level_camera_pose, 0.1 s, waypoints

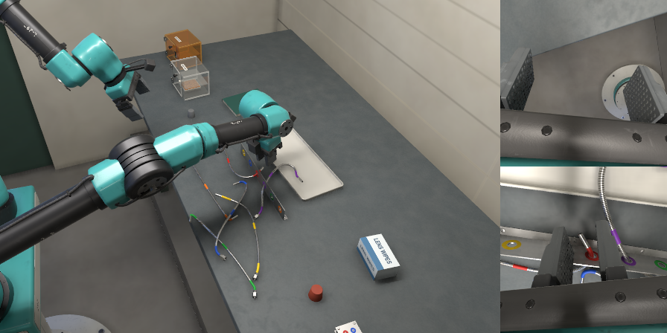R 83 896 995, 18 98 9, 71 -7 -70, 26. L -284 759 1058, 45 88 15, -5 20 -98, 94. Camera 953, 3 69 73, 100 -4 0
R521724499518598509571493430026 L429690515545588515495520402094

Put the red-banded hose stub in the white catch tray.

R521733499517598508573493432026
